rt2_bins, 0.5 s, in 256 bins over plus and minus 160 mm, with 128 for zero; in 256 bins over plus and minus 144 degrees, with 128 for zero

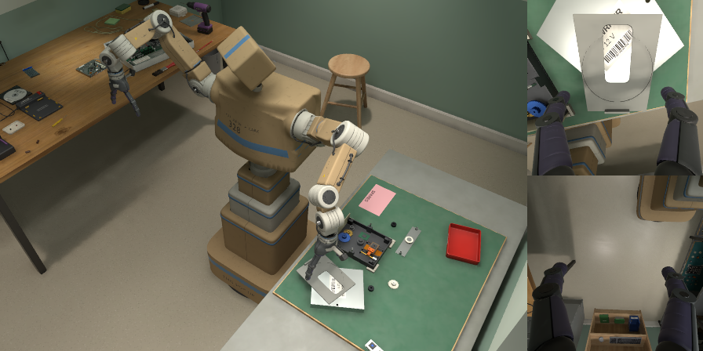R 310 -469 267, 0 0 -100, 0 100 0, 126, tips 0 -74 146, 0 74 147. L 391 534 92, 0 0 -100, 97 -24 0, 126, tips 0 72 147, 0 -72 148. Base. Camera 1207 914 1386, -57 -43 -70, -59 81 -2

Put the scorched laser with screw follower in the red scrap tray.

0 128 128 128 128 128 128 0 128 128 128 128 128 128 71 154 128 128 128 160 73 128 122 128 128 138 128 128 128 128
